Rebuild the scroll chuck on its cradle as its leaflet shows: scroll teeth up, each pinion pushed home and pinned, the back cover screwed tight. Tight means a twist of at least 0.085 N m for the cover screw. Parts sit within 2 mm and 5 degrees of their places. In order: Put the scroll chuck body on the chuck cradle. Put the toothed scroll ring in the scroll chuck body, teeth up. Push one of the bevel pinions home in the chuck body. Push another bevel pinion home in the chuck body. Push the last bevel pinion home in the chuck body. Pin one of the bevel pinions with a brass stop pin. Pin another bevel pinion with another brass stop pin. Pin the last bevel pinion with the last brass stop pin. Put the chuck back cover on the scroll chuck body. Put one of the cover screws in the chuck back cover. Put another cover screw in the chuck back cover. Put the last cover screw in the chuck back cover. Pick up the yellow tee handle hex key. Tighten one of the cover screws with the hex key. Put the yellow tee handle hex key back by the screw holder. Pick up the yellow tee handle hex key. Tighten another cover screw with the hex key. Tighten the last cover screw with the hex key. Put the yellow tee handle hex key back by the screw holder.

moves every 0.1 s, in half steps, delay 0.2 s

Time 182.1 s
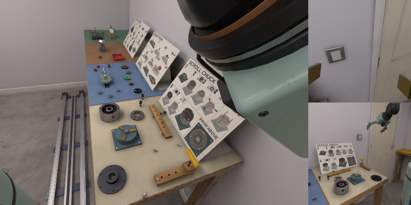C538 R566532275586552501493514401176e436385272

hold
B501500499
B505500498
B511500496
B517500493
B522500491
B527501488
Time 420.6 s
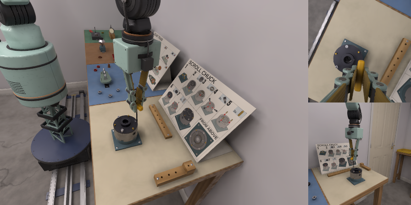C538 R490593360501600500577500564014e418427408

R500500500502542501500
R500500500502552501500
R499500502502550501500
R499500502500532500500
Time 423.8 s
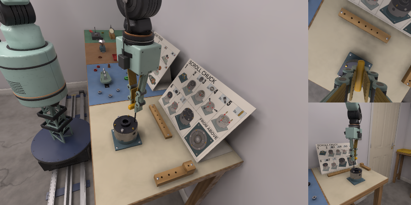C538 R490593360500600500567500426014e418427408

R500500500500520500500
R500500500500542500500
R502498501500554500500
R502498501501550498500
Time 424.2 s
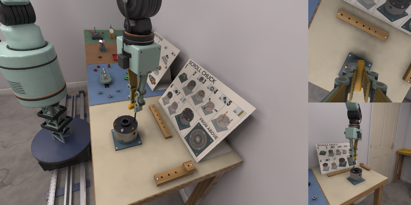C538 R490593360500600500560500420014e418427408

R500500500501532498500
hold
hold
hold
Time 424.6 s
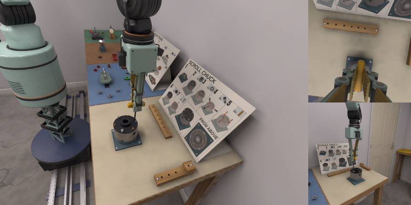C538 R490593360500600500534500406014e418427408

R502500501500520500500
R502500501500542500500
R500500500500554500500
R500500500498550499500
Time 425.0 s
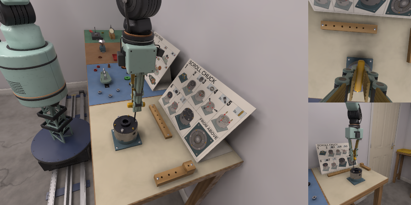C538 R490593360500600500525500403014e418427408

R500498500498532499500
hold
R500500500
hold
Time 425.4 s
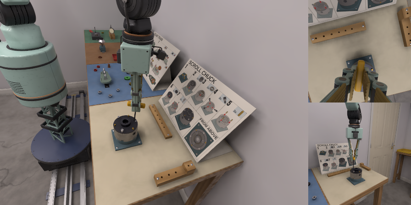C538 R490593360500600499496499400014e418427408

hold
hold
R500500500500522500500
R500500500500542500500
